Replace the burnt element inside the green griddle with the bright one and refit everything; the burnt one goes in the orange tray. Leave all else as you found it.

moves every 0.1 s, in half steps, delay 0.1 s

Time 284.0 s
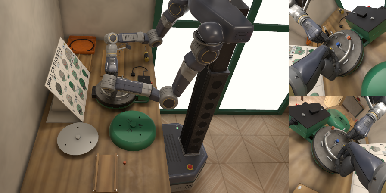C544 R474753552500600500515500401000t518539605i519554607m507544563r490543556l478542551e532716615 L477753511500600500502500400000t518461605i519446607m507455562r490457556l478458551e548718482

R502512502 L504512500
R502512500 L502512498
R502512500 L502512498
R502508500 L502508498
hold
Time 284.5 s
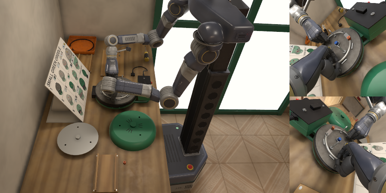C544 R474757553500600500515500401000t518539605i519554607m507544563r490543556l478542551e533717614 L477757512500600500502500400000t518461605i519446607m507455562r490457556l478458551e548718483

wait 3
Rt501510495i503486490 Lt501490495i503513491
Rt500501500i500499500 Lt500501500i500501500
Rt500499500i500501500 Lt500501500i500499500
Rt500498500i500502500 Lt500502500i500498500
Rt500496499i500503499 Lt500503500i500497499
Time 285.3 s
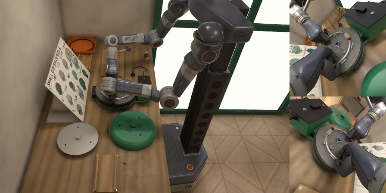C544 R474757553500600500515500401000t518537606i519556608m507544563r490543556l478542551e533717614 L477757512500600500502500400000t518463606i519444608m507455562r490457556l478458551e548718483

Rt500494500i499507500m500499503r500499502l500499501 Lt500506501i499493499m500501503r500501502l500501501
Rt500495501i499508501m500499506r500498506l501498505 Lt500504500i499492500m500501506r500504504l501503503
Ri499507501m500500506r500499504l500499503 Li499493501r500501505l500501504
Ri499505501m500500506l501499505 Lt500501500i499496501m500500506r500501503l500501503
Ri499504501m499500506r500499505l501499504 Lm500500506r500499505l501501506
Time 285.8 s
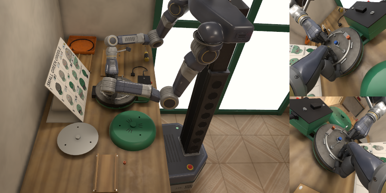C544 R474757553500600500515500401007t518531606i518563607m507544568r490541560l478540554e533717614 L477757512500600500502500400007t518468606i518436607m507456567r490460559l478460553e548718483

Rt499500500
R502498498t500502499i500499500l500499502 L502498500m500500503
R502488498t500506497i501494498m500500498r500501500l500500499 L502488500i500500501r500500502
R502476500t501510496i502490496m500500497r500500497l501500497 L502474500
R502462500t501510496i502490496m500500497r500500497e487490511 L502460500i500502500r500501501
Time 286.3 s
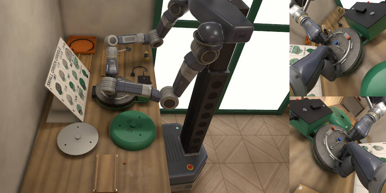C544 R474756553500600500515500401006t518533605i518564607m506543573r490540565l478539558e533717614 L477756512500600500501500400009t518469606i517434608m507456574r490459565l479461559e548718483

R502450500t499494503i499503503m500500502r500500502l500500502e482488514 L502448500i500502500r500501501
R502436502500502500500t499491504m500500502r500500502l500500502 L502430500
R504426504500506500500m500500502r500500502 L500418498
R505432513500516500500m500500502r500500502l500500502 L497424492500496500500
R505446523500530500500 L494442485500490500500
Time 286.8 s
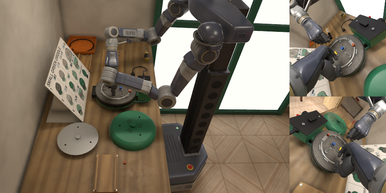C544 R474739554500600500511500401006t517532606i518563608m506543573r490540565l479539558e529714617 L477738511500600500502500400008t518469606i518436608m507456574r490460566l479461559e543716482

R506458533500542500500r500500501l500500501 L485466470500482500500
R508466537500546500500 L475486455500474500500
R507476531500538500500 L463496435500462500500
R506484521500526500500 L455502422500454500500
R503492510502514500500 L451508416500450500500
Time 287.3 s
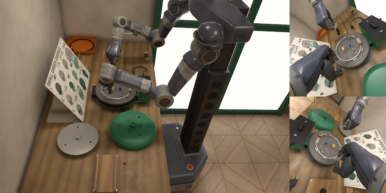C544 R476730562500600500477500403007t517531606i518563608m506543574r490540566l478539560e538717617 L471731501500600500523500403008t518469606i518436608m507456574r490460566l479461559e541714479

L451514416500448500500
L451522416500448502500
L453528418500448502500
L453530418498448502500
L451532418498448502500
